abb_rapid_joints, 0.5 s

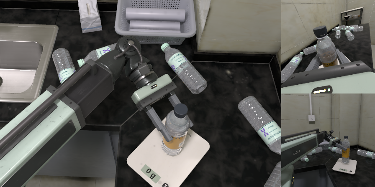R joints -55 100 -69 -106 -84, 555 313 160, 57 -75 -34, -80 -60 0, 58. Torso joints 548. Camera 463 -6 820, -2 55 -84, 100 4 1
MoveAbsJ [-54.6,99.9,-69.2,-106.5,-84.0], vmax, fine, tool0;
g_MoveTo 58.1;
Set_torso [548.0];

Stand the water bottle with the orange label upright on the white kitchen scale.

MoveAbsJ [-54.6,100.2,-69.6,-106.6,-84.1], vmax, fine, tool0;
g_MoveTo 48.1;
Set_torso [535.9];
